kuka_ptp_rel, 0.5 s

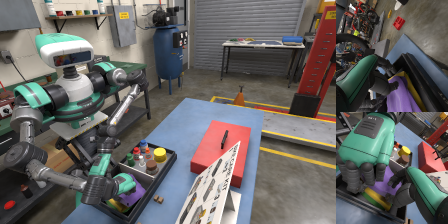R joints 77 33 -57 52 103 -96 -77, 570 -206 69, -14 2 -99, -11 99 4, 21, tips 15 29 124, 23 65 125, 7 65 125, -10 40 64, -21 39 60. L joints 107 -2 -111 80 81 -31 2, 493 -218 70, 33 0 -94, -9 100 -3, 20, tips 15 -29 124, 24 -64 125, 6 -65 125, -10 -40 66, -21 -39 59. Torso joints 228. Base. Camera 983 -445 663, -51 70 -49, 82 56 -5

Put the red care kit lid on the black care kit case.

R: PTP_REL {A1 2.10, A2 0.71, A3 1.22, A4 1.85, A5 0.41, A6 -2.44, A7 2.88}
R: GRIP(20.6)
R: SET_ring({ring_x 0.0, ring_y -0.1, ring_z 1.3})
L: PTP_REL {A1 2.18, A2 1.20, A3 3.01, A4 1.16, A5 2.90, A6 -3.08, A7 -2.06}
L: GRIP(20.2)
